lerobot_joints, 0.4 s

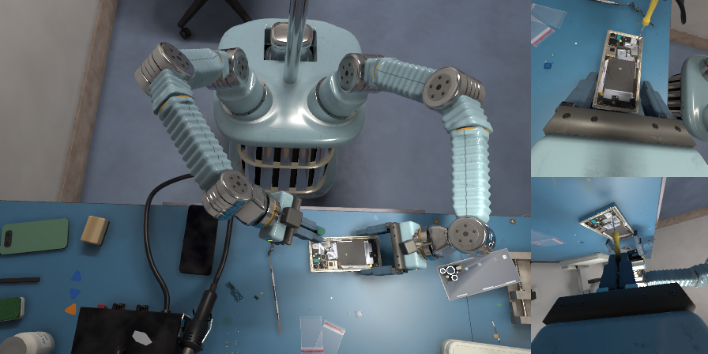R joints 5 30 37 75 10 55 -59, 579 34 99, 18 80 -57, -97 23 1, 8. L joints 13 32 18 65 19 81 92, 601 157 23, 4 -74 -67, -100 -6 0, 77. Torso joints 245. Camera 754 -78 930, -34 0 -94, -3 100 1
{"right_j1.pos": 5.3, "right_j2.pos": 30.0, "right_j3.pos": 37.3, "right_j4.pos": 75.2, "right_j5.pos": 9.9, "right_j6.pos": 55.2, "right_j7.pos": -58.6, "right_grip.pos": 8, "left_j1.pos": 13.0, "left_j2.pos": 32.4, "left_j3.pos": 17.8, "left_j4.pos": 64.6, "left_j5.pos": 18.7, "left_j6.pos": 81.0, "left_j7.pos": 92.2, "left_grip.pos": 82, "t1.pos": 244.6}

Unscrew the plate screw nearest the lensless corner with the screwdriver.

{"right_j1.pos": 3.4, "right_j2.pos": 39.9, "right_j3.pos": 39.6, "right_j4.pos": 60.0, "right_j5.pos": 8.0, "right_j6.pos": 72.6, "right_j7.pos": -67.3, "right_grip.pos": 0, "left_j1.pos": 13.0, "left_j2.pos": 32.4, "left_j3.pos": 17.8, "left_j4.pos": 64.5, "left_j5.pos": 18.7, "left_j6.pos": 81.1, "left_j7.pos": 92.3, "left_grip.pos": 72, "t1.pos": 244.4}
